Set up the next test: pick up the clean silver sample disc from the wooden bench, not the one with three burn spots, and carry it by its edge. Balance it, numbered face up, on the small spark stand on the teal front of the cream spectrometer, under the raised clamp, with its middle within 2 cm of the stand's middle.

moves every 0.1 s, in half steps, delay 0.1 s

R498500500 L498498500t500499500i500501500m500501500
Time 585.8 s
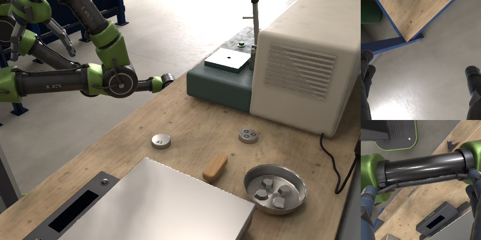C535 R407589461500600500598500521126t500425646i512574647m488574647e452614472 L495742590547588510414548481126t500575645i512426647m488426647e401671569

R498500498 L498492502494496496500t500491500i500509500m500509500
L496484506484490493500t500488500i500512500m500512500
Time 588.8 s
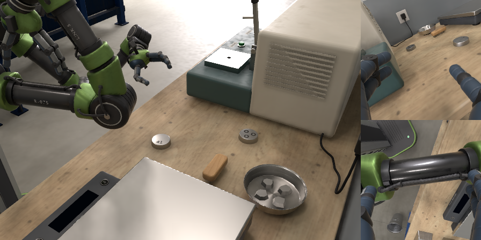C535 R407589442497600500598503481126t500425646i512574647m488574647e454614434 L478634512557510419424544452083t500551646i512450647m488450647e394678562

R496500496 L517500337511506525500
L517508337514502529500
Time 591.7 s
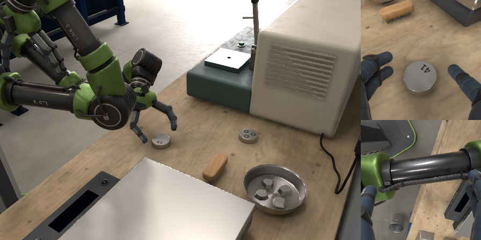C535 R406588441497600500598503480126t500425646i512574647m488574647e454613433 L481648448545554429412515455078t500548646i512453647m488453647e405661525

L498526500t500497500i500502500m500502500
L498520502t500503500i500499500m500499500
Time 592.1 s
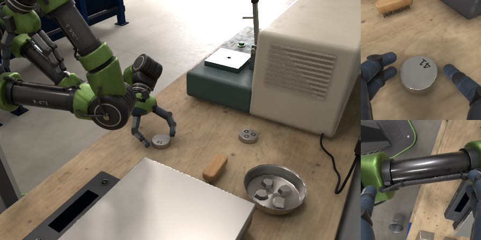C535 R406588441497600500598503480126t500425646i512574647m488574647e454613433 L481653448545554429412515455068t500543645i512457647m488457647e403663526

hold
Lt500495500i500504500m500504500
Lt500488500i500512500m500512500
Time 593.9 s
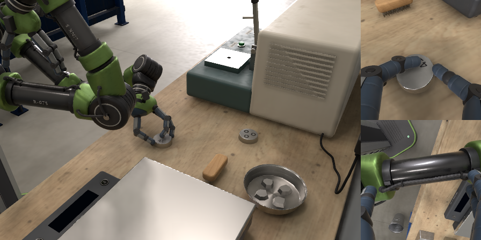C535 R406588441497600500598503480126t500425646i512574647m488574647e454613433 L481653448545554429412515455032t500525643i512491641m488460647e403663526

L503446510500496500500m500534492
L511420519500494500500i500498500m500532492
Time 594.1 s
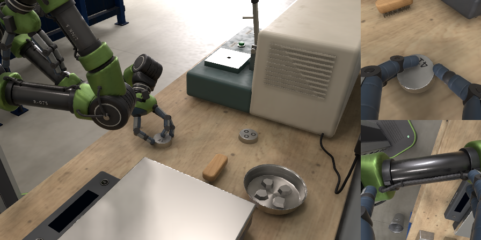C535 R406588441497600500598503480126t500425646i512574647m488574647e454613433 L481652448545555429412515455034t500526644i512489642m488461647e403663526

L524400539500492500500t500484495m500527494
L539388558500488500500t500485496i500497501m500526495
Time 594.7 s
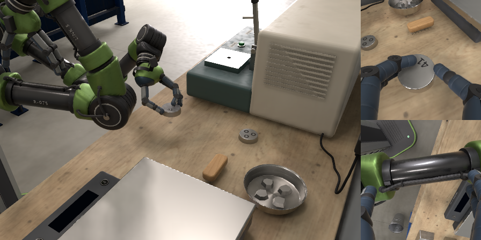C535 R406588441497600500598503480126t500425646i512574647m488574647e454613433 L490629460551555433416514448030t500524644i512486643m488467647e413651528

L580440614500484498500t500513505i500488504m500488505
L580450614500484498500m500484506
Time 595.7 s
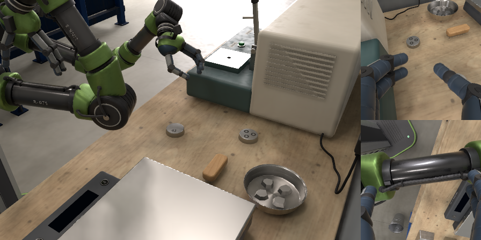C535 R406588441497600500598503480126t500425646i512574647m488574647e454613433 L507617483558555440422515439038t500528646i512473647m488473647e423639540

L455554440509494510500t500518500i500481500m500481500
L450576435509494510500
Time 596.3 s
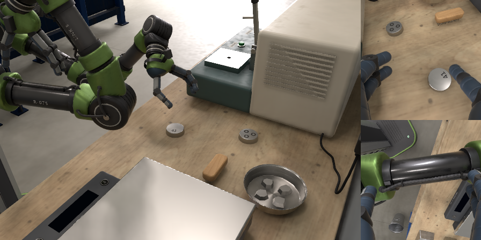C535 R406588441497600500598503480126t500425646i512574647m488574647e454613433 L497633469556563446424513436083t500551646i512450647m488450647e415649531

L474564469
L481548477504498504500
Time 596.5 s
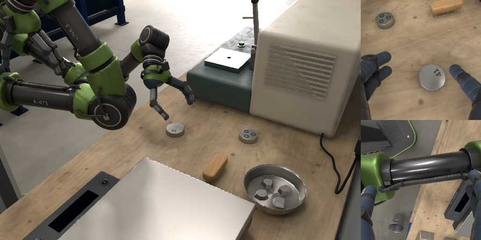C535 R406588441497600500598503480126t500425646i512574647m488574647e454613433 L495640466556565448424513436083t500551646i512450647m488450647e412653529

L487534487
L492518492
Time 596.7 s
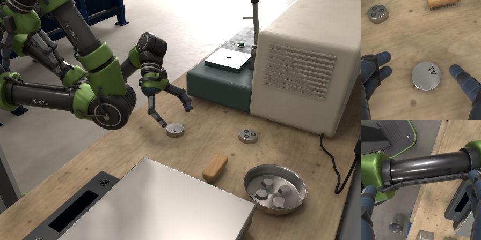C535 R406588441497600500598503480126t500425646i512574647m488574647e454613433 L493644463555566449425513435083t500551646i512450647m488450647e410656528

L494508496
hold
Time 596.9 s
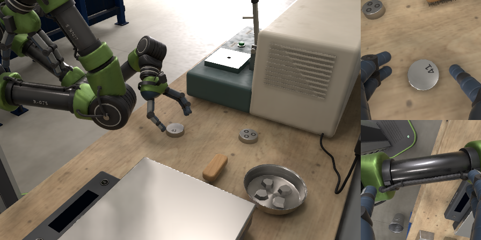C535 R406588441497600500598503480126t500425646i512574647m488574647e454613433 L493646463555567450425513435083t500551646i512450647m488450647e409657527

hold
hold
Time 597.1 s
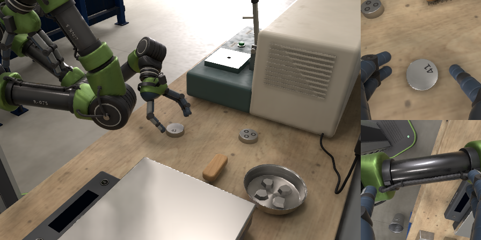C535 R406588441497600500598503480126t500425646i512574647m488574647e454613433 L492647462555567450425513435083t500551646i512450647m488450647e409657527

L496506500
L496516498t500495500i500505500m500504500
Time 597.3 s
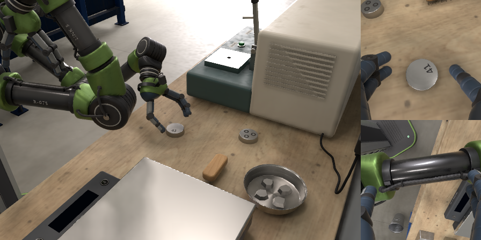C535 R406588441497600500598503480126t500425646i512574647m488574647e454613433 L492647462555567450425513435083t500551646i512450647m488450647e409657527

L496526496t500498500i500503500m500503500
L496530496t500494500i500505500m500505500
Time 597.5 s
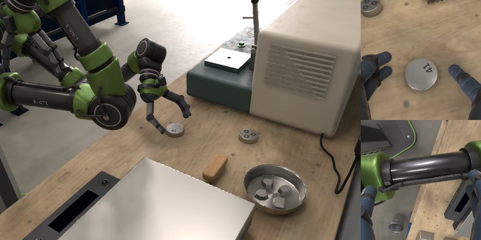C535 R406588441497600500598503480126t500425646i512574647m488574647e454613433 L492648462555567450425513435079t500548646i512452647m488452647e409657527

L496526498t500483498i500514499m500514499
L496520500t500498500i500502500m500502500
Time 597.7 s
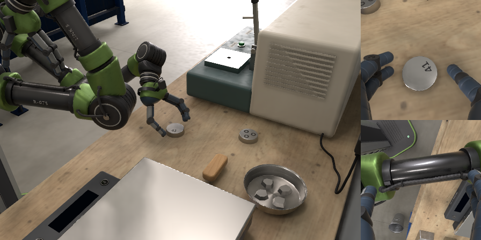C535 R406588441497600500598503480126t500425646i512574647m488574647e454613433 L492651461555567450425513435074t500546646i512455647m488454647e408659527

Lt500503500i500499500m500499500
Lm500496500
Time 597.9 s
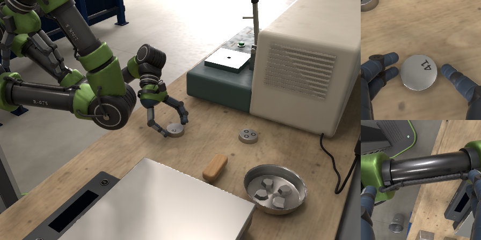C535 R406588441497600500598503480126t500425646i512574647m488574647e454613433 L492653461555567450425513435064t500540646i512459646m488459647e407660528

hold
L498500502t500496500i500505500m500504500
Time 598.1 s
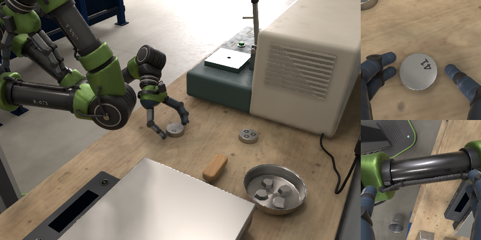C535 R406588441497600500598503480126t500425646i512574647m488574647e454613433 L492653461555567450425513435071t500544646i512457646m488457647e407660528

Lt500488500i500512500m500512500
Lt500488500i500512500m500512500
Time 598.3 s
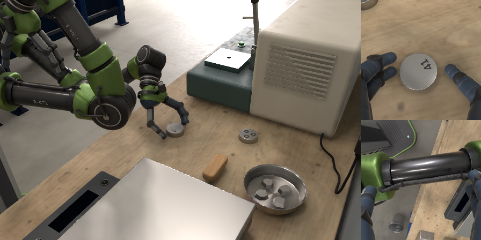C535 R406588441497600500598503480126t500425646i512574647m488574647e454613433 L492653461555567450425513435066t500542646i512459647m488458647e407660528

Lt500488500i500512500m500512500
Lt500496499i500502500m500503500
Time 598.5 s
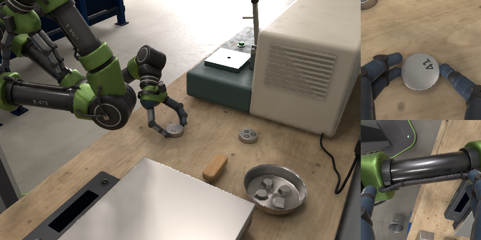C535 R406588441497600500598503480126t500425646i512574647m488574647e454613433 L492653461555567450425513435051t500535646i512467647m488466647e407660528

Lt500485496i500509498m500512498
Lt500474491i500517495m500522494
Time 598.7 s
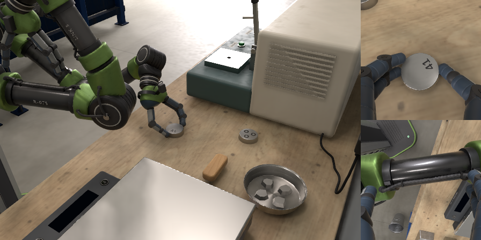C535 R406588441497600500598503480126t500425646i512574647m488574647e454613433 L492653461555567450425513435048t500533646i512470647m488465647e407660528

Lt500469488i500521493m500528492
Lt500473489i500514495m500530491
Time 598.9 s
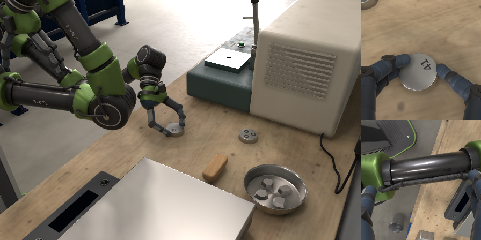C535 R406588441497600500598503480126t500425646i512574647m488574647e454613433 L492653461555567450425513435039t500528644i512481644m488463647e407660528

Lt500474490i500510497m500538489
Lt500476492m500541488
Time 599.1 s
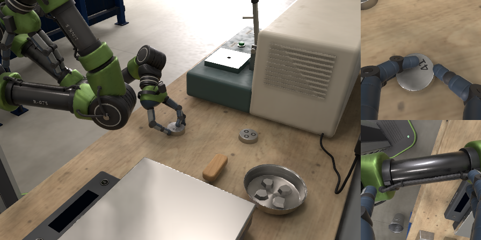C535 R406588441497600500598503480126t500425646i512574647m488574647e454613433 L492653461555567450425513435033t500525643i512490640m488460647e407660528

Lt500477492i500503500
Lt500478493i500500501m500538490
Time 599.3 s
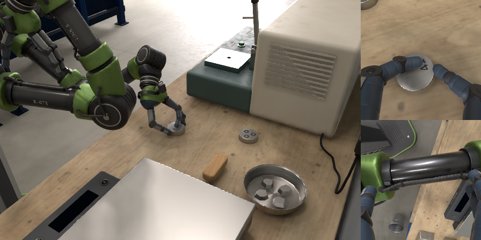C535 R406588441497600500598503480126t500425646i512574647m488574647e454613433 L492653461555567450425513435031t500525643i512494639m488460647e407660528

Lt500480494i500497502m500533492
Lt500483495i500496502m500531493
L498488502t500485496i500495502m500529494
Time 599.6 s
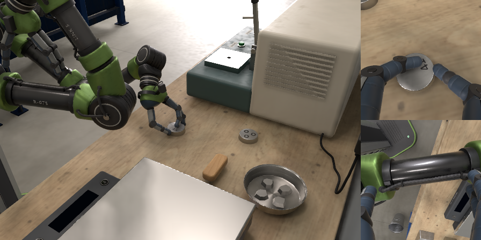C535 R406588441497600500598503480126t500425646i512574647m488574647e454613433 L492653461555567450425513435032t500525644i512492641m488460647e407660528

L498472504500498500500t500486496i500495501m500528494
L502448508500496500500t500486496m500533492
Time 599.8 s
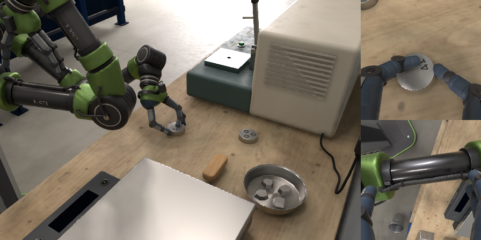C535 R406588441497600500598503480126t500425646i512574647m488574647e454613433 L492653461555567450425513435034t500526644i512490642m488460647e407660528

L509420518500494500500
L520398531500492500500t500483495i500501500m500534492
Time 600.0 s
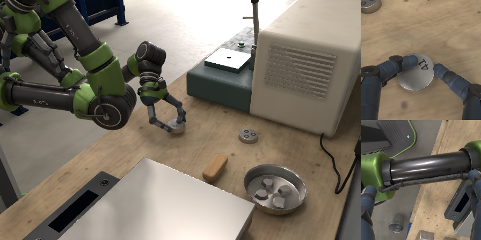C535 R406588441497600500598503480126t500425646i512574647m488574647e454613433 L492649462555567451426513434035t500526644i512487642m488461647e408659527

L531386548500492500500
L544386568500490500500t500481494i500503499m500534491
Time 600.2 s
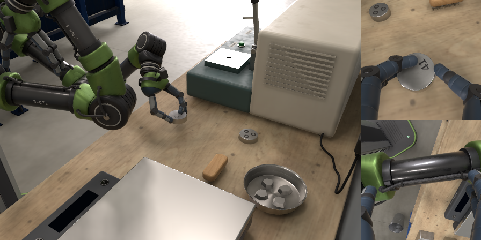C535 R406588441497600500598503480126t500425646i512574647m488574647e454613433 L494640464556567452427513433035t500527644i512488642m488461647e411655527

L557394583500488500500
L565408595500488500500t500483495i500501500m500532492
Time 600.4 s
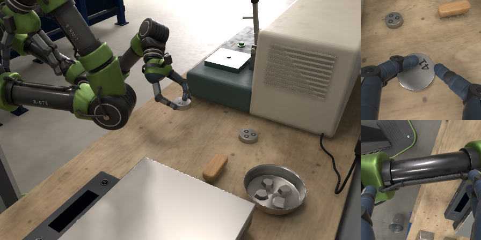C535 R406588441497600500598503480126t500425646i512574647m488574647e454613433 L498632470558567453429513431034t500526644i512489642m488461647e415649528

L572422602500486498500i500499501m500530493
L576436610500486498500
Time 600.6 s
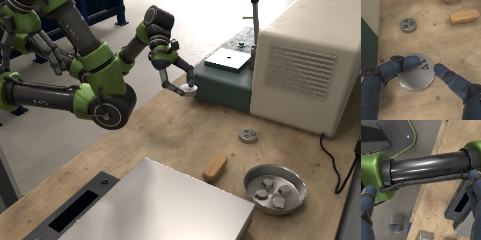C535 R406588441497600500598503480126t500425646i512574647m488574647e454613433 L504624477559567455431513428034t500527644i512490642m488461647e419643531

L578446614500486498500t500484496i500498501m500531493
L581458618500484500500
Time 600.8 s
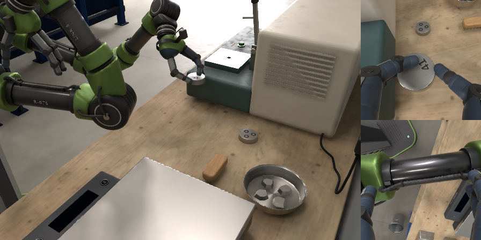C535 R406588441497600500598503480126t500425646i512574647m488574647e454613433 L511619486561567458434513426034t500527644i512489642m488461647e423637536

L581468618500484500500
L583482620500484500500t500485496i500499500m500527494
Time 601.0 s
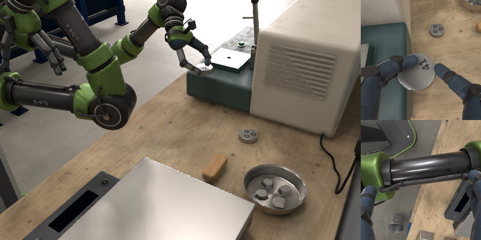C535 R406588441497600500598503480126t500425646i512574647m488574647e454613433 L518616496562567460437513423035t500527645i512488643m488462647e426631540

L583492620500482498500t500485496i500498500m500525494
L578502614500482498500t500486496
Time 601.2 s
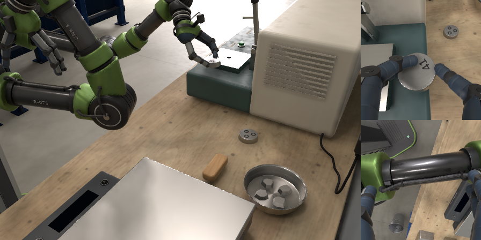C535 R406588441497600500598503480126t500425646i512574647m488574647e454613433 L525615505564567463441513421036t500528645i512487643m488462647e428626545

L570508604500484498500m500528493
L557512587500486498500
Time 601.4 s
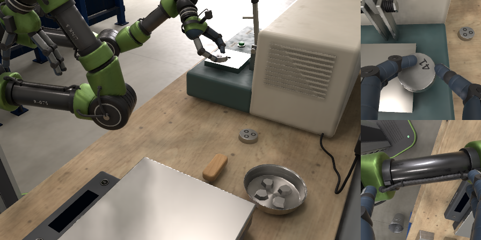C535 R406588441497600500598503480126t500425646i512574647m488574647e454613433 L531616514566567466445513418036t500528645i512486643m488462647e430621550

L546514570500488498500t500484496i500501500m500529493
L533514550500490498500
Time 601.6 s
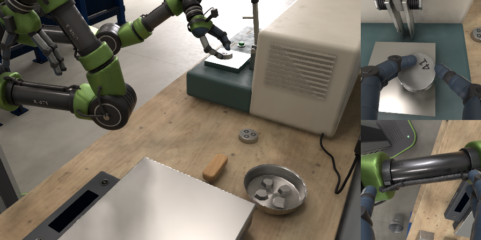C535 R406588441497600500598503480126t500425646i512574647m488574647e454613433 L536617521567567468448513416036t500528645i512486643m488462647e430617554

L522510537500492500500t500483495m500530492
L511506523
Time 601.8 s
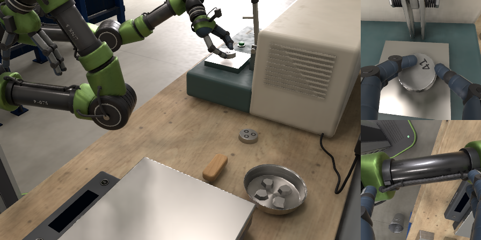C535 R406588441497600500598503480126t500425646i512574647m488574647e454613433 L540618525568567470450513414036t500528645i512487643m488462647e431614556

Lt500484496m500529493
Lt500485496i500499500m500528493
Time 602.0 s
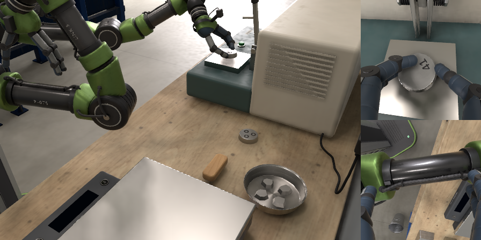C535 R406588441497600500598503480126t500425646i512574647m488574647e454613433 L541619527568567471451513414036t500528645i512487643m488462647e431613557

hold
hold
hold
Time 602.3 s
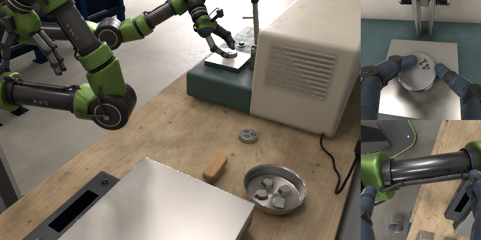C535 R406588441497600500598503480126t500425646i512574647m488574647e454613433 L541619527568567471451513414036t500528645i512486643m488462647e431612557

hold
hold
L494498500
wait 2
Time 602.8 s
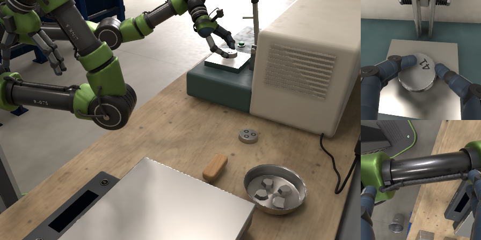C535 R406588441497600500598503480126t500425646i512574647m488574647e454613433 L541619527568567471451513414037t500528645i512486643m488462647e431613557

hold
hold
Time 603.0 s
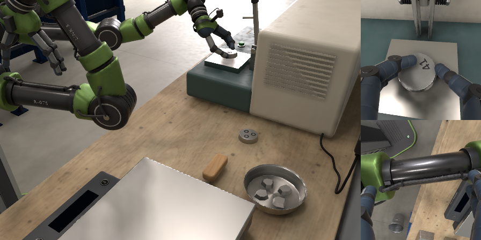C535 R406588441497600500598503480126t500425646i512574647m488574647e454613433 L541619527568567471451513414037t500528645i512486643m488462647e431613557

L496502502
L496506502
L496510502
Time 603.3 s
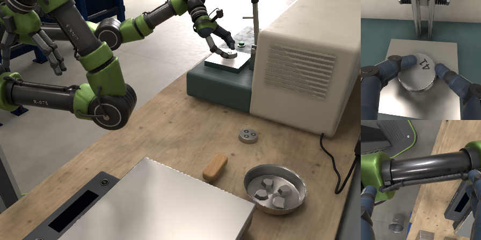C535 R406588441497600500598503480126t500425646i512574647m488574647e454613433 L541619527568567471451513414037t500528645i512486643m488462647e431613557

L496512502
L494514502
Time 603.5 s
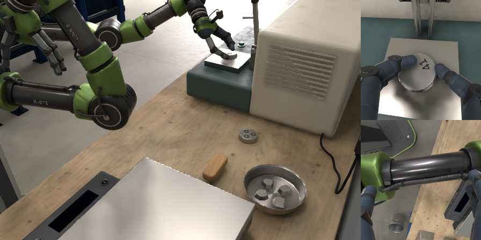C535 R406588441497600500598503480126t500425646i512574647m488574647e454613433 L541620527568567471451513414037t500528645i512486643m488462647e431614557

L494512502
L494512502
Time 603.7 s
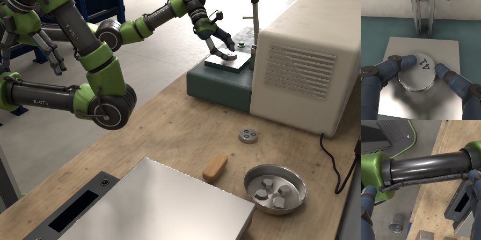C535 R406588441497600500598503480126t500425646i512574647m488574647e454613433 L541621527569567471451513414037t500528645i512486643m488462647e431615557

L496496502t500484496i500501500m500529493
hold
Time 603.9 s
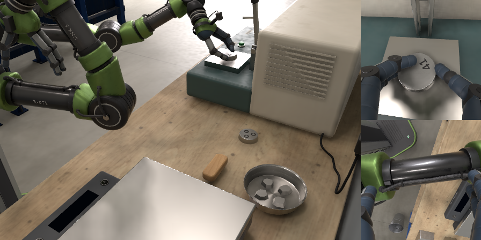C535 R406588441497600500598503480126t500425646i512574647m488574647e454613433 L541621527569566471451514414037t500528645i512486643m488462647e431615557

hold
hold
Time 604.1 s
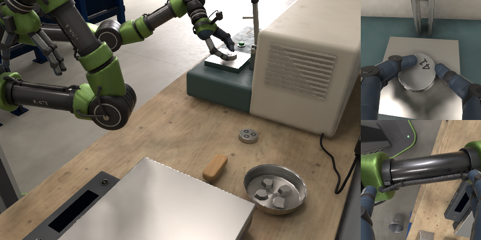C535 R406588441497600500598503480126t500425646i512574647m488574647e454613433 L541621527569567471451513414036t500528645i512487643m488462647e431615557

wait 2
Lt500492498m500515497
Lt500501500m500501500
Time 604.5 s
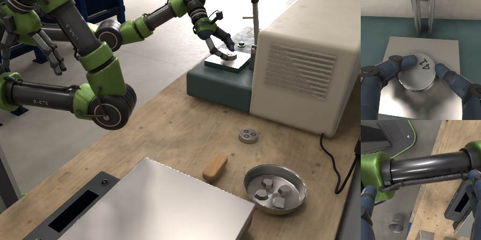C535 R406588441497600500598503480126t500425646i512574647m488574647e454613433 L541621527569567471451513414036t500528645i512487643m488462647e431614557

Lt500502500i500498500m500499500
Lt500502500i500497500m500498500
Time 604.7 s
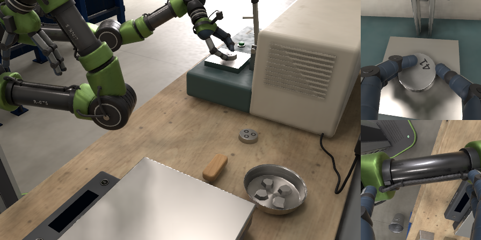C535 R406588441497600500598503480126t500425646i512574647m488574647e454613433 L541621527568567471451513414038t500530645i512487643m488461647e431614557

Lt500503500i500495500m500497500
Lt500508500i500486502m500492500
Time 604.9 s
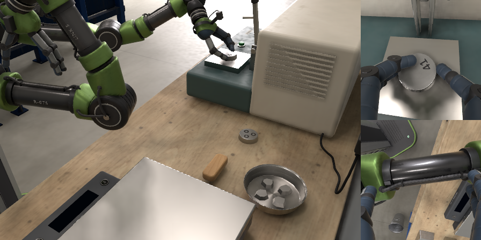C535 R406588441497600500598503480126t500425646i512574647m488574647e454613433 L541621527569567471451513414041t500531645i512485643m488460647e431614557

Lt500512500i500477503m500489500
Li500479503m500494500
